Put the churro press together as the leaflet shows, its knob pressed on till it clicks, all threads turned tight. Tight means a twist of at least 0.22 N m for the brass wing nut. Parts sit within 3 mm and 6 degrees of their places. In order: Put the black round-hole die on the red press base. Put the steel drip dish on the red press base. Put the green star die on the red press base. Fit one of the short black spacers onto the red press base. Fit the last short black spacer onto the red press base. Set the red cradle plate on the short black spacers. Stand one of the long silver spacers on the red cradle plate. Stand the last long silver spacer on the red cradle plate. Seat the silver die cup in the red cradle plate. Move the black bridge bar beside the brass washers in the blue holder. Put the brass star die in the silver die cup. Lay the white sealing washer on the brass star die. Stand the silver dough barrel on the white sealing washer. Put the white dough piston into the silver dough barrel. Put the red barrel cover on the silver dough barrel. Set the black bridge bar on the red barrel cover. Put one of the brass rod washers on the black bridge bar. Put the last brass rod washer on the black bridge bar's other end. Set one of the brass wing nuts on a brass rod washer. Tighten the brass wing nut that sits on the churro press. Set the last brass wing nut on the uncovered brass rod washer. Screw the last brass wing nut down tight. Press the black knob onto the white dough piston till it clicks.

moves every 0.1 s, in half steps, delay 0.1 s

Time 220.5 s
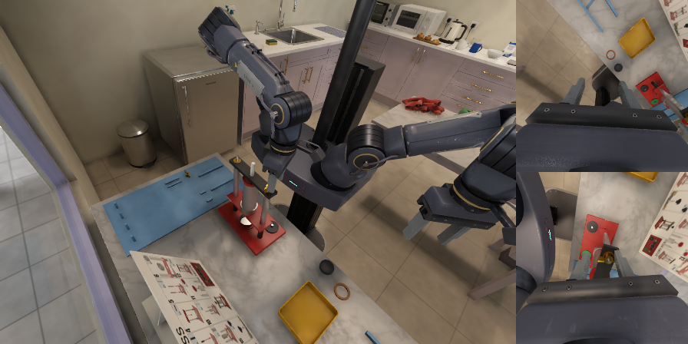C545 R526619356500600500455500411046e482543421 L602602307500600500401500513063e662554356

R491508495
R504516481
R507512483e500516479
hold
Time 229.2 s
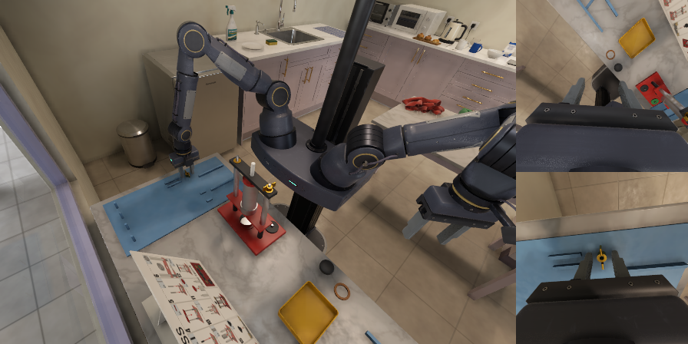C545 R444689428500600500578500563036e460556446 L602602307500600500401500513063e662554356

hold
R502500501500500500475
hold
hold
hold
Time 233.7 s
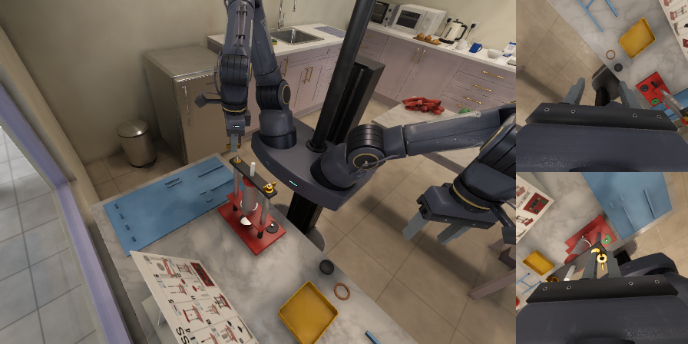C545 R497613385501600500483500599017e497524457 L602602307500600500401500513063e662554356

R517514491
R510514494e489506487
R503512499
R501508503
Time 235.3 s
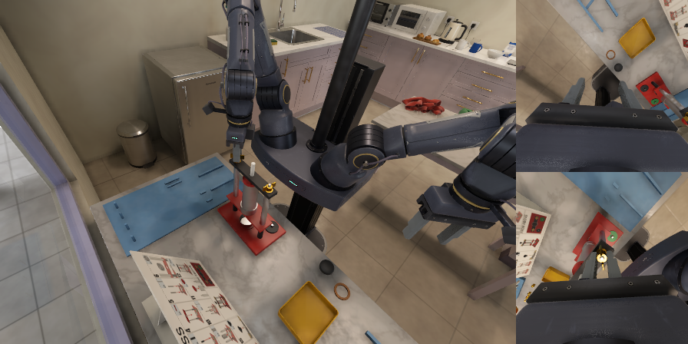C545 R500620383500600500534500594017e497524452 L602602307500600500401500513063e662554356

R501502503500612500500
R501502503500604500529
R501502503500568500500
hold
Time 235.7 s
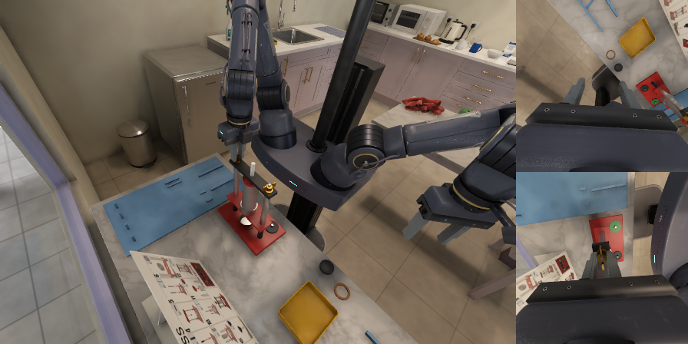C545 R500620383500600500586500551024e500523451 L602602307500600500401500513063e662554356

R501502503500504500500
hold
hold
R499496506500498500500
R499490527500490500500
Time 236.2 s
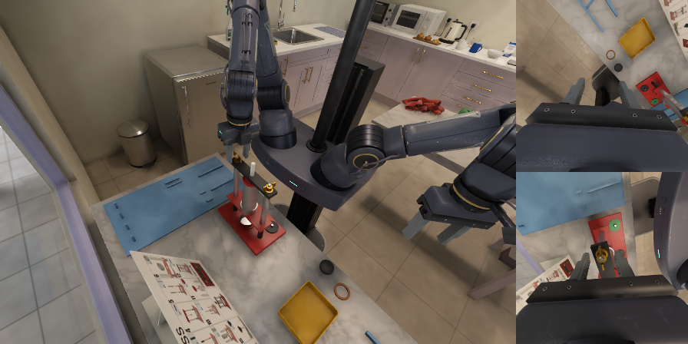C545 R500621383500600500587500550046e501523451 L602602307500600500401500513063e662554356

R499484547500480500500
R505484549500474500500
R511490538500472500500
R517496528500472500500
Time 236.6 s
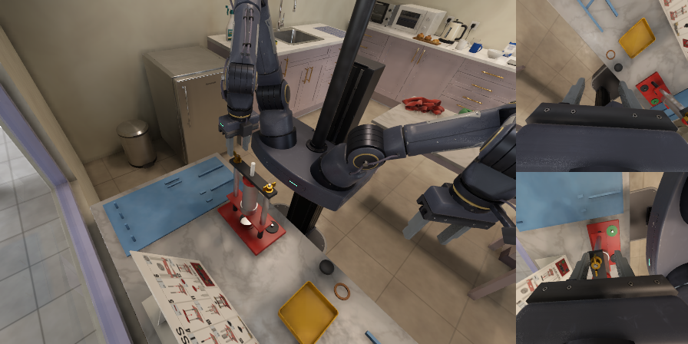C545 R501618391500600500578500562046e503522460 L602602308500600500401500513063e662554356

R522498522500472500500
R527498509500474500500
R532500493501474498500
R531500481501474498500
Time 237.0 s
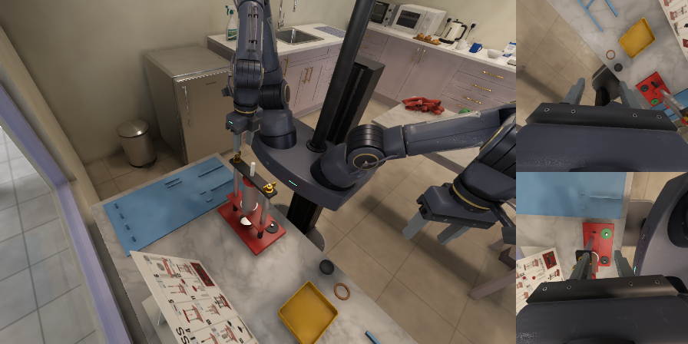C545 R505618393499600500564501577046e503521461 L602602308500600500401500513063e662554356

R527500476500472500500
R511500476500472500500
R493500475500472500500
R481500478498474499500
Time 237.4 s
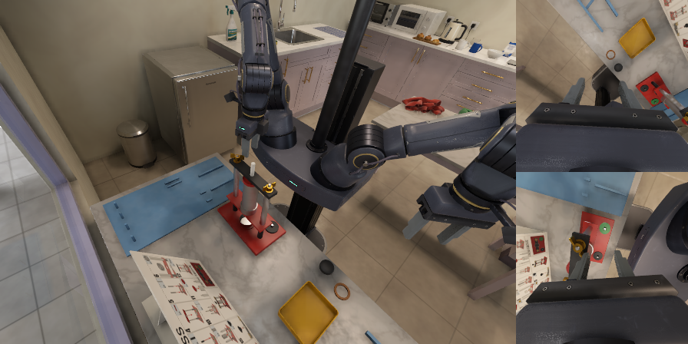C545 R509618388500600501547500588046e502522456 L602602307500600500401500513063e662554356

R477500480498474499500
R465500492500474500500
R454498504500474500500
R449498513499474502500
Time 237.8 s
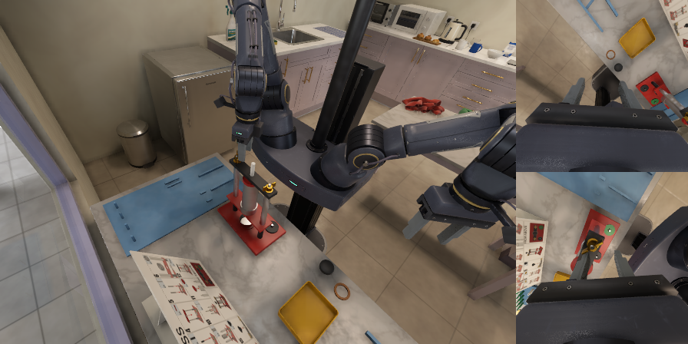C545 R503618385500600501529499596046e499523454 L602602307500600500401500513063e662554356

R450500520499472502500
R465500526500474500500
R481500530500474500500
R493500533500474500500
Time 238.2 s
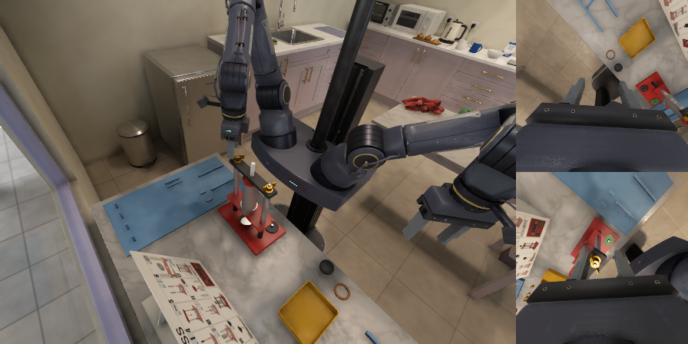C545 R495618389500600500509500600046e499523459 L602602307500600500401500513063e662554356

R502500533500474500500
R515500527500474500500
R530500517502474501500
R538498510500472500500
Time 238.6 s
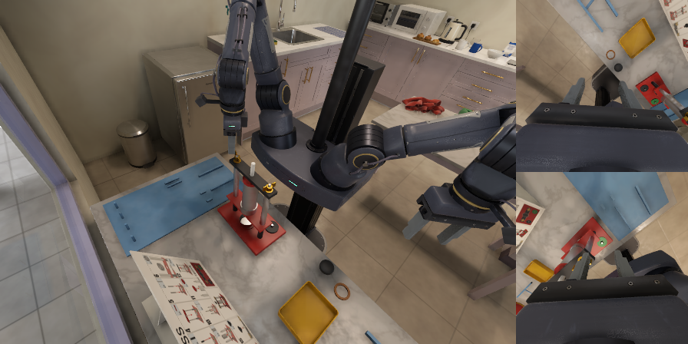C545 R496618394500600500489500599046e500523463 L602602307500600500401500513063e662554356

R536498505500472500500
R527500492500472500500
R515500478500474500500e483504477
R507500472500474500500
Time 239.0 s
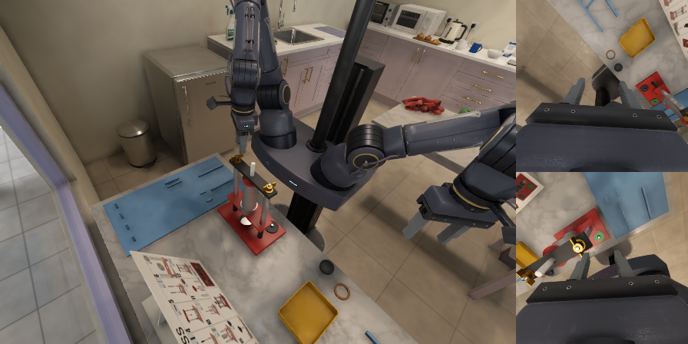C545 R502618393499600500469500595046e500523461 L602602308500600500401500513063e662554356

R499500469500474500500
R485500469498472499500
R468500471498474499500
R457498474500474500500
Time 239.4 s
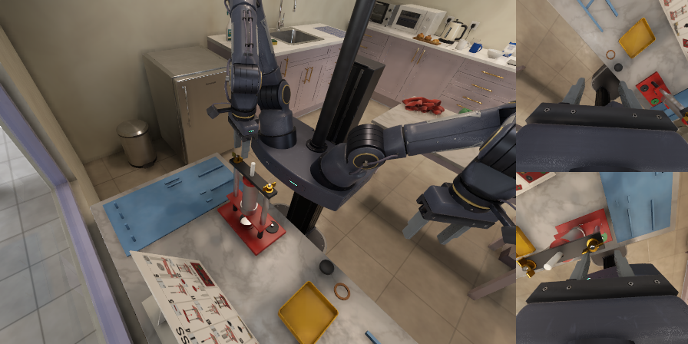C545 R501618387500600500451500587046e496524456 L602602307500600500401500513063e662554356

R454498479500474500500
R458500493500474500500
R467500509500474500500
R473500519499474502500
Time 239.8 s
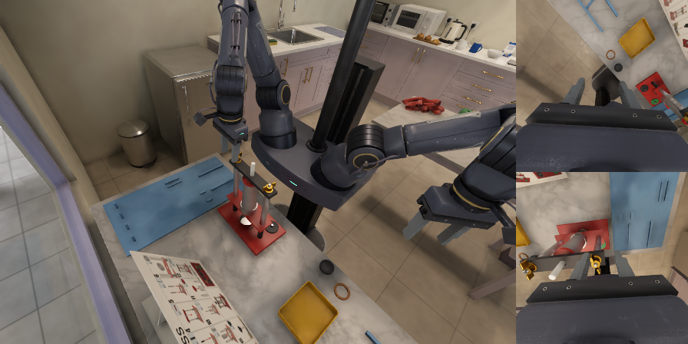C545 R492618383500600501435500576046e492526454 L602602307500600500401500513063e662554356

R479500525499474502500
R494500531500472500500
R508500534500472500500
R519498536500474500500
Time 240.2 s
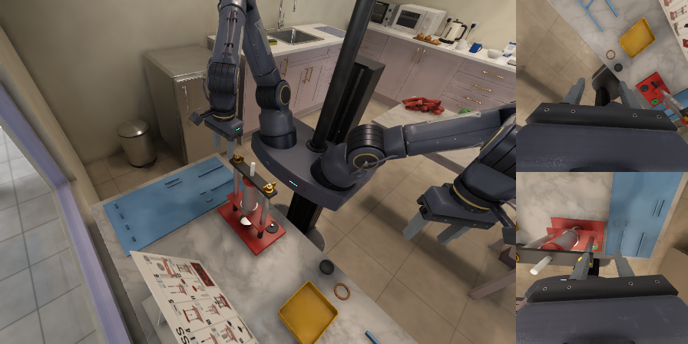C545 R489618388500600500421500561046e493525459 L602602307500600500401500513063e662554356

R525498533500474500500
R528500516500472500500
R527500497500472500500
R527500485500474500500
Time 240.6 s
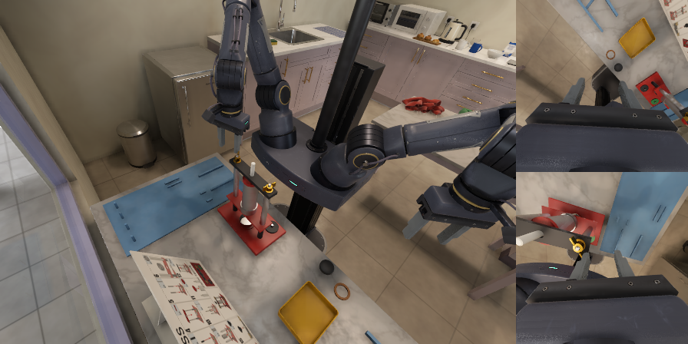C545 R494618392500600500410500544046e495524462 L602602308500600500401500513063e662554356

R522500481500474500500
R513500468500472500500
R501498457500472500500
R494498450499474497500
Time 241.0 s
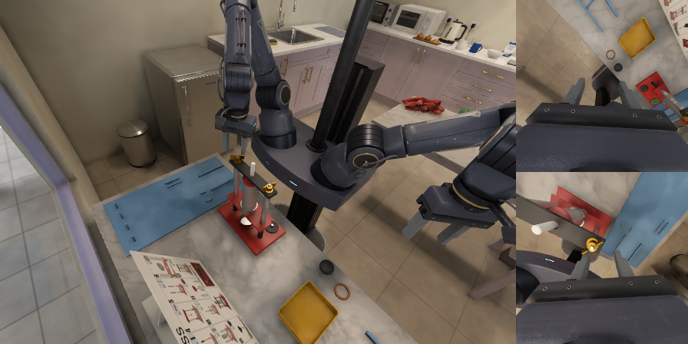C545 R498619386499600500403499525046e492526455 L602602308500600500401500513063e662554356

R486498451498474499500
R478500465497474501500
R473500483500474500500
R470500497500474500500
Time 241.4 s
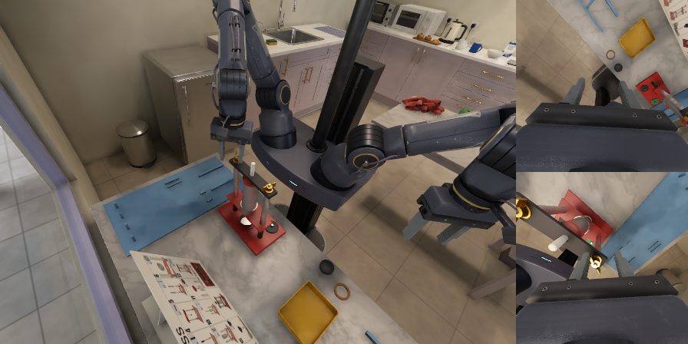C545 R494619377500600500400500505046e488529449 L602602307500600500401500513063e662554356

R469498503499474502500
R475500516499474502500e487506518
R482500531500474500500
R491500541500474500500
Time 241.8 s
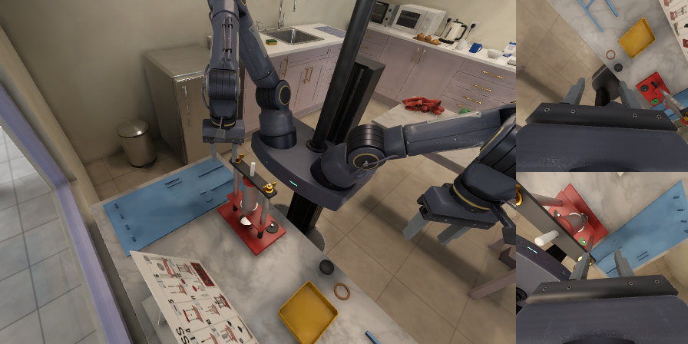C545 R489619379500600500401500486046e485530452 L602602307500600500401500513063e662554356

R497498542500472500500
R510500531500472500500
R522500517500474500500
R529500510500474500500
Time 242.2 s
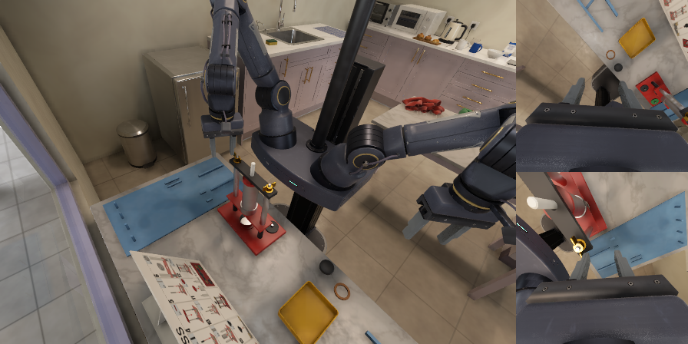C545 R490619385500600500406500466046e487529457 L602602307500600500401500513063e662554356

R532500504500472500500
R535498487500472500500
R533498470500476500500
R527498469500484500500
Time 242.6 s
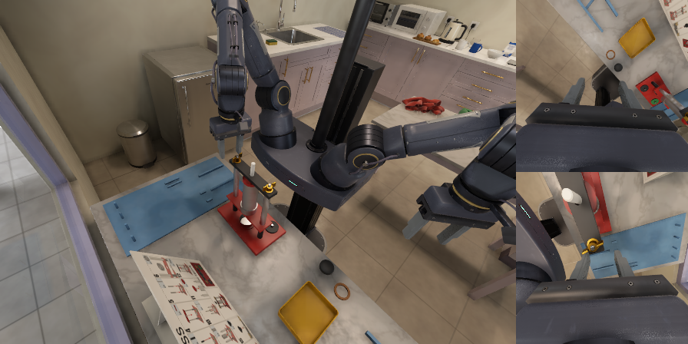C545 R496619384500600500414500448046e486529454 L602602308500600500401500513063e662554356

R519500479
R511508504
R508516523
R504512521
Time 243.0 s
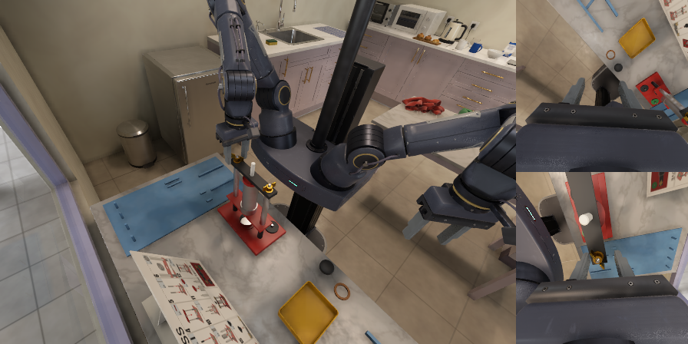C545 R499620381500600500417500444046e486530452 L602602307500600500401500513063e662554356

R500504512
R500500504
hold
R501500503500500500463
hold
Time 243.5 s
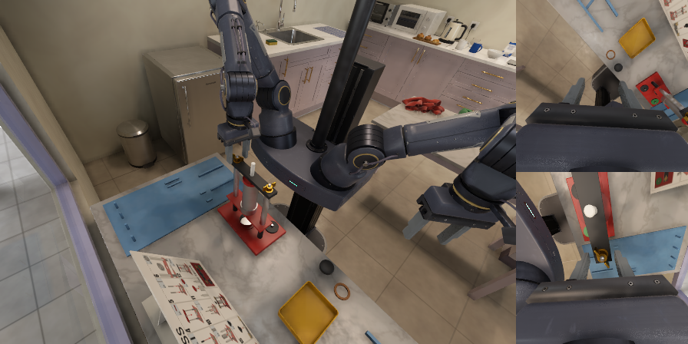C545 R500621383500600500417500444046e486530453 L602602307500600500401500513063e662554356

hold
hold
hold
hold
R501498503
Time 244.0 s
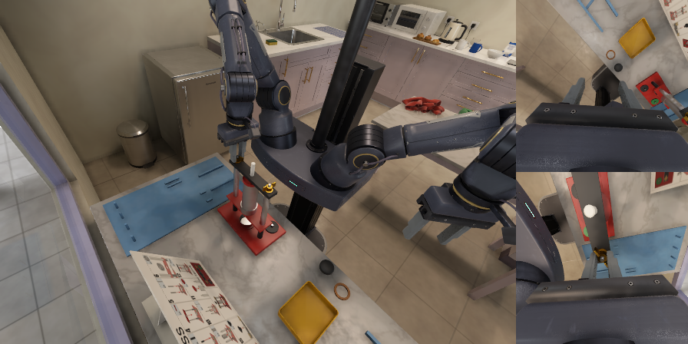C545 R500621383500600500417500444016e486530453 L602602307500600500401500513063e662554356

hold
R502498501500506500500
R502498501500540500500
R502498501498576499500
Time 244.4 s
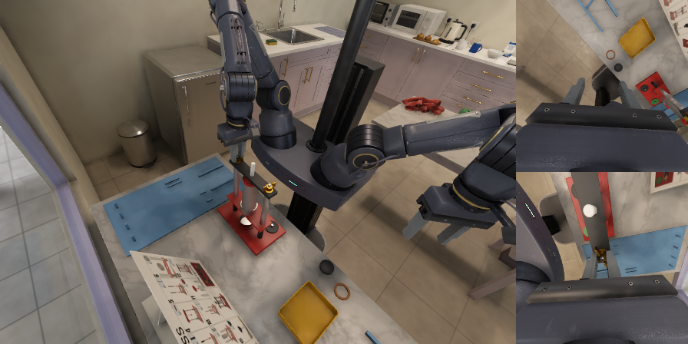C545 R500621383500600501414500448016e487529452 L602602307500600500401500513063e662554356

R502498501498594499500
R502498501498598499500
R501498503500598500500
R499498502500598500500
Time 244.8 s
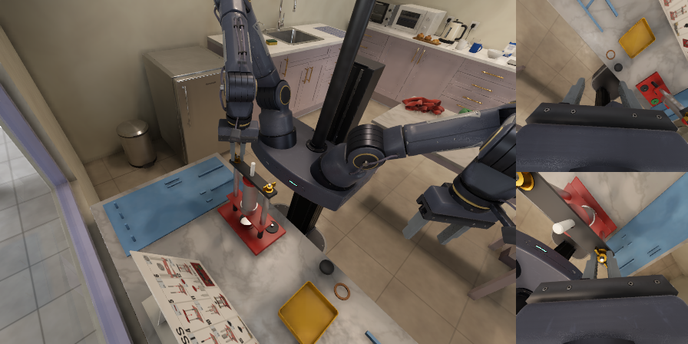C545 R500621383500600500401500515016e491527452 L602602307500600500401500513063e662554356

R499498502500596500500
R499498502500596500500
R499498502500600500500
R499498502499598502500e510494499
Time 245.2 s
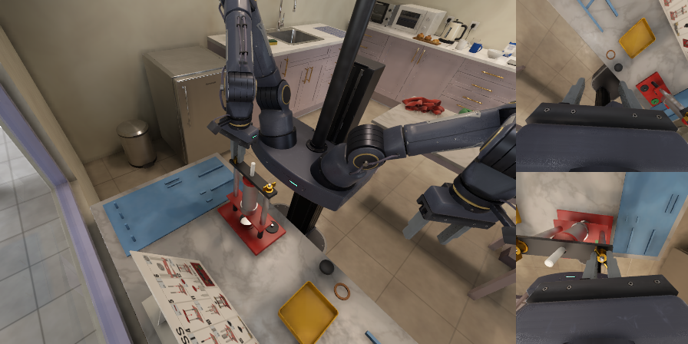C545 R500621383500600500435500576016e495525451 L602602307500600500401500513063e662554356

R499498502499596502500
R499498502500598500500
R499498502500590500500
R498498503500582500500
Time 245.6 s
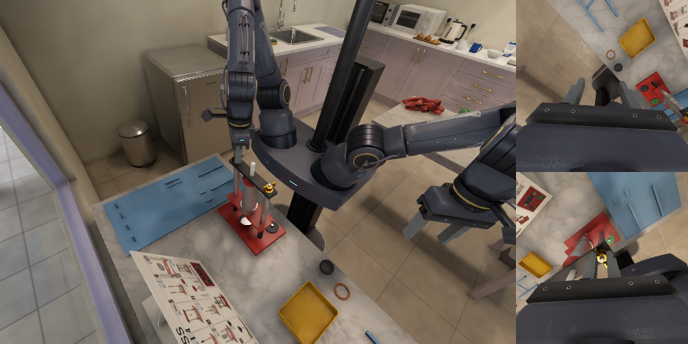C545 R500621383500600500500500600016e497524451 L602602307500600500401500513063e662554356

R498498503500582500500
R501498503500578500500
R501498503500548500500
R501498503500522500500
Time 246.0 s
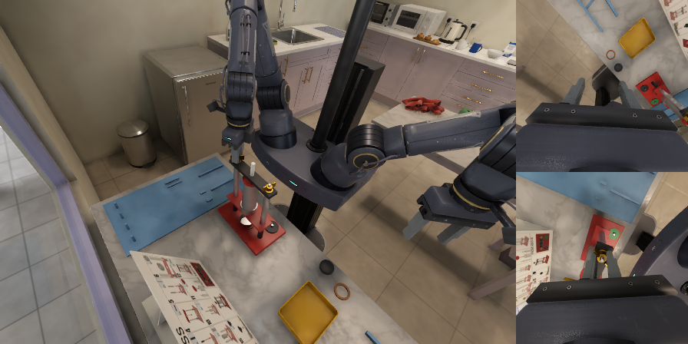C545 R500621383500600500550500587017e499523450 L602602307500600500401500513063e662554356

hold
hold
R501498503500506500535
hold
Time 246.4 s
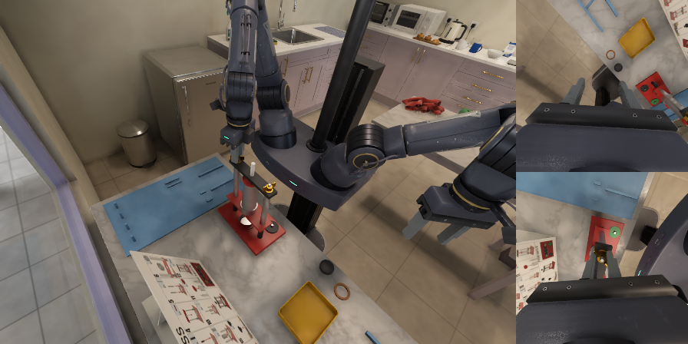C545 R500621383500600500553500585017e500523450 L602602307500600500401500513063e662554356

hold
hold
hold
hold
hold
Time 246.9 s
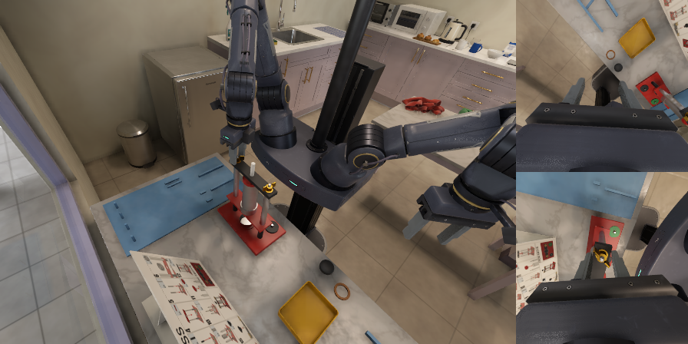C545 R500621383500600501554500584049e500523450 L602602307500600500401500513063e662554356

hold
R498500503498496499500 L500500504500500500505
R500500504498476499500 L496508507
R501500503499454502500 L492522509
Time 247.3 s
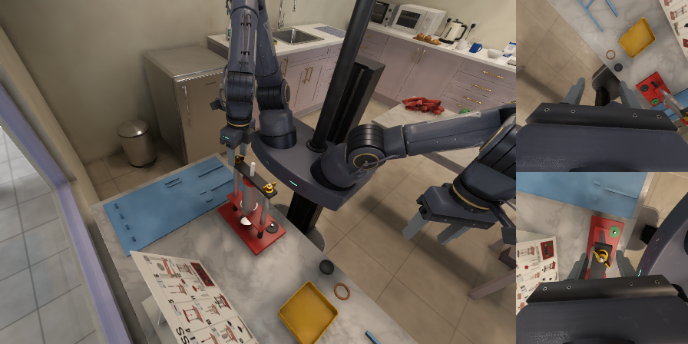C545 R500621383500600500549500587052e499523451 L602603308500600500401500513063e662554356

R501498503499442502500 L485546514500498500500
R501496503500444500500 L479568520500494500500e504510493
R498486503500464500500 L475582525498494499500e502512488
R497474505500486500500 L471592527500494500500e496508482
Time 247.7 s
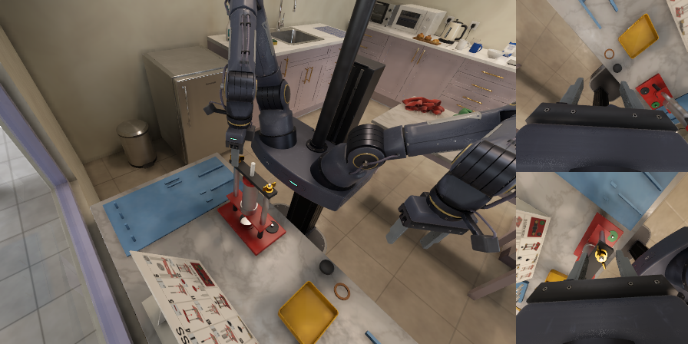C545 R500620383500600500514500599052e498524452 L598616311501600500401501510068e662556355

R492468518500494500500 L470596529500494500500e493504475
R482468536500490500500 L471594527499494502500e488504468
R470466561500482500500 L471592527499494502500e483506461
R459464580500478500500 L471592527499494502500e479512451
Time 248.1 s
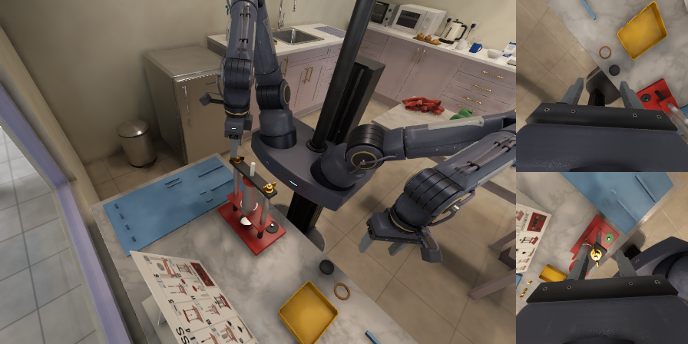C545 R496613390500600500505500600052e501522461 L591637316500600500400500506068e659556348

R451470594500474500500 L470594529499494502500e473522441
R452478597502474501500 L471592527500494500500e477536432
R449482598502472501500 L471594527500492500500e473552425
R448484600503472499500 L472594525e474566423
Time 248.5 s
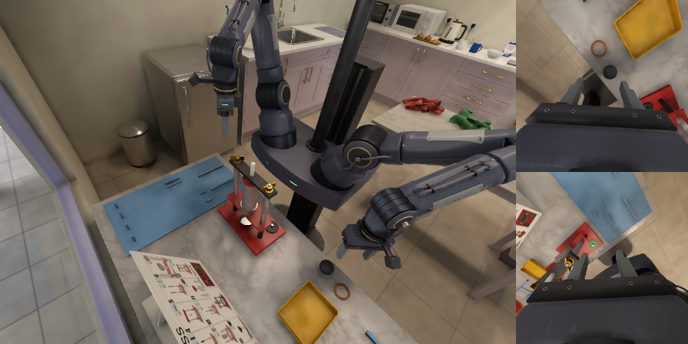C545 R486608410500600499486501599052e510522480 L585658322500600500400500501068e654564333

R448488600501472498500 L475588525500494500500
R449490598500474500500 L477576521498494499500
R448490600502472501500 L483556518
R447490601502472501500 L489532512499498502500
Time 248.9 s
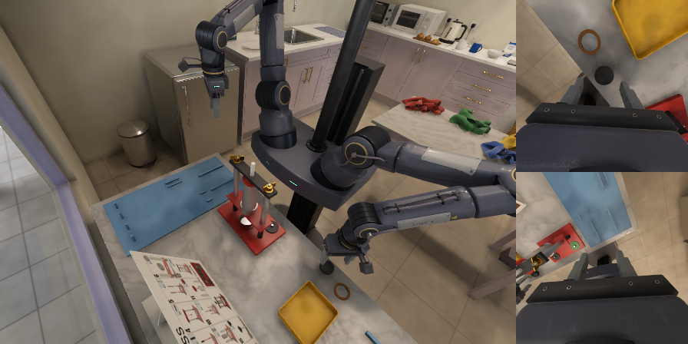C545 R475606431500600499466501594052e521523490 L580675327501600500400501497068e648579320

R448490600502474501500 L497512505
R447490601502472501500
R449490598502472501500
R448490597502472501500
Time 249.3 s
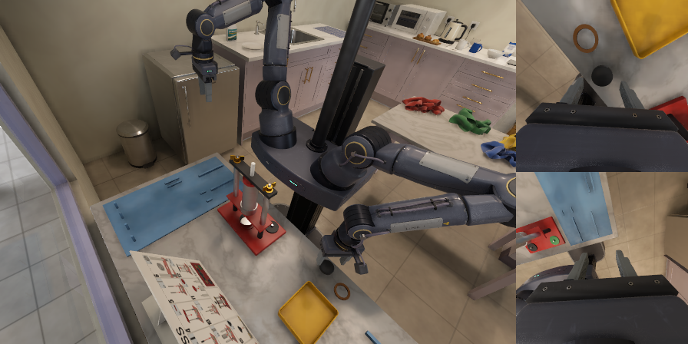C545 R464604452500600499448501585052e527524493 L580677327500600500400500497068e648581320

R451490592502474501500
R456492583500478500500
R467494562500484500500
R481496538502490501500
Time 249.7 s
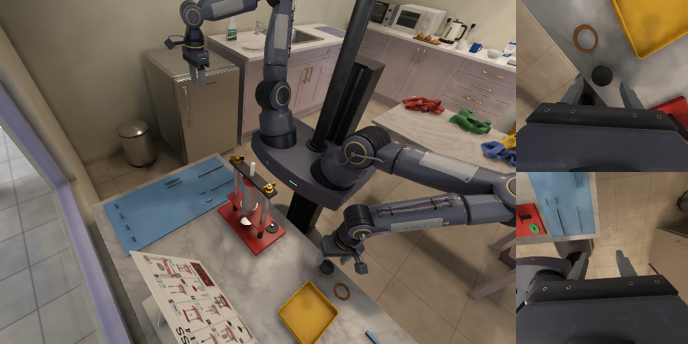C545 R455602469501600499435501576052e527523492 L579677327500600500400500497068e648581320

R492498518502494501500
hold
hold
hold
hold
